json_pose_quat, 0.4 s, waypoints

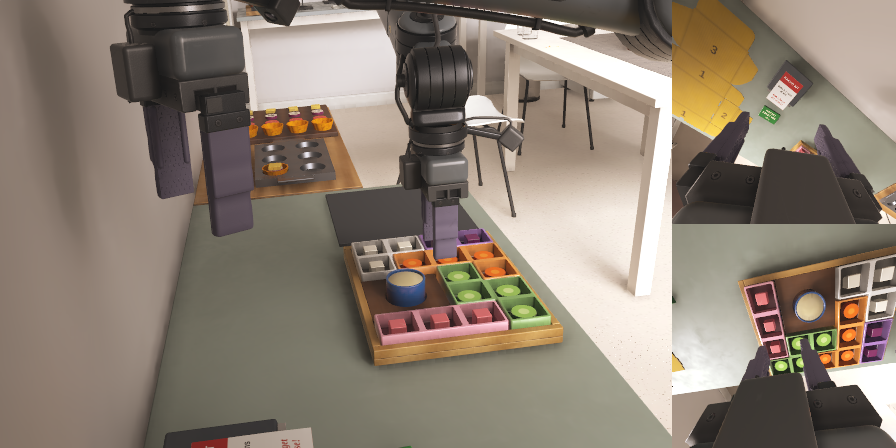R 71 -21 136, -1 1 -100, -27 -96 -1, 45. L 394 187 337, 5 4 -100, 22 -98 -3, 94. Base. Camera 462 658 517, -32 -86 -41, -93 37 -7
{"right": {"position": [0.071, -0.021, 0.136], "rotation": [0.003, -0.991, 0.136, 0.003], "gripper": 0.045}, "left": {"position": [0.394, 0.187, 0.337], "rotation": [0.018, -0.994, -0.108, -0.026], "gripper": 0.094}, "base": [0.000, 0.000, 0.000]}

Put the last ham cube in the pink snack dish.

{"right": {"position": [0.048, -0.067, 0.212], "rotation": [0.001, -0.991, 0.135, 0.001], "gripper": 0.094}}
